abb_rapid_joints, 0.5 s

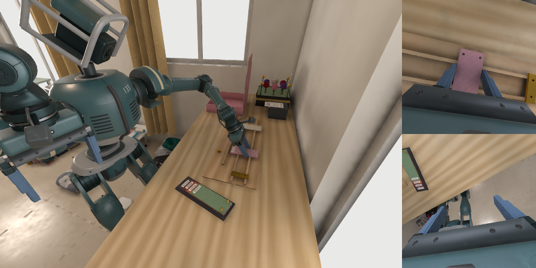R joints 122 61 -85 120 -58 109 -114, 321 -241 304, 0 0 -100, 0 -100 0, 110. L joints 57 74 -72 114 -131 65 63, 483 375 28, 49 14 -86, 26 -97 0, 57. Torso joints 336. Base. Camera 699 -300 563, -49 68 -54, 82 57 -3
T_ROB_R: MoveAbsJ [122.3,60.7,-85.1,120.5,-58.2,109.2,-114.0], vmax, fine, tool0;
T_ROB_R: g_MoveTo 110.0;
T_ROB_L: MoveAbsJ [57.1,73.7,-72.3,113.8,-131.4,65.0,63.2], vmax, fine, tool0;
T_ROB_L: g_MoveTo 57.5;
Set_torso [336.5];
Set_base [0.0,0.0,0.0];

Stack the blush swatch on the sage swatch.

T_ROB_L: MoveAbsJ [59.5,73.5,-70.5,116.0,-128.9,69.1,62.3], vmax, fine, tool0;
T_ROB_L: g_MoveTo 50.5;
